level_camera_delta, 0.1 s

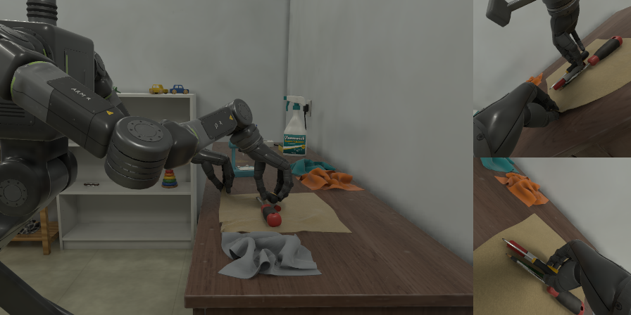R 89 267 926, 0 100 0, 97 0 24, 15, tips 16 31 125, 21 60 126, 4 62 125, -13 61 122, -28 57 109. L -29 285 1044, 34 94 1, -94 34 -3, 0, tips 15 -42 125, 21 -54 127, 3 -48 126, -13 -47 122, -27 -49 110. Base. Camera 1108, 0 18 98, 100 -1 0

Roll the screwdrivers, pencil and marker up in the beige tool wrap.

R500505500500500500485t500522493i499486495m500495498r501497499l500500500 L500500500500500500500t501477491i498515494m501507496r500499500l500500500 B500500500
